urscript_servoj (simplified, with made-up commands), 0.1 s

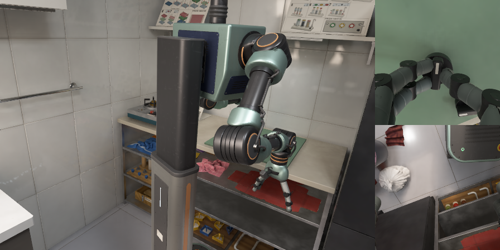R joints -52 19 135 12 -81 -76, 153 -277 867, 0 0 -100, 0 100 0, 126, tips 0 -75 146, 12 74 147, -12 74 147. L joints 26 3 65 3 -90 75, 554 265 849, 0 1 -100, -24 -97 -1, 6, tips 0 11 145, 12 -12 147, -12 -13 146. Torso joints 837. Base. Camera -617 -761 1446, 56 76 -34, 81 -58 5
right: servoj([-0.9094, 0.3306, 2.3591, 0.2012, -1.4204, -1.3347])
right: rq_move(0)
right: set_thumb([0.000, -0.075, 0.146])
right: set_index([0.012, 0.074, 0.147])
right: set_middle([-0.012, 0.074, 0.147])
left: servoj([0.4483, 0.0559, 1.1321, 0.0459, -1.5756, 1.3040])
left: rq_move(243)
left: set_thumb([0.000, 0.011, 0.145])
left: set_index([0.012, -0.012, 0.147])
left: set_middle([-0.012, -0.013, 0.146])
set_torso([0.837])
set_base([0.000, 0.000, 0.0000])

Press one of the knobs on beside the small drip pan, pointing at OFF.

left: servoj([0.3542, 0.1631, 1.2846, 0.1387, -1.6388, 1.3418])
left: rq_move(255)
left: set_thumb([0.000, -0.009, 0.135])
left: set_index([0.012, 0.005, 0.139])
left: set_middle([-0.012, 0.002, 0.139])
set_base([0.000, 0.000, -0.0001])
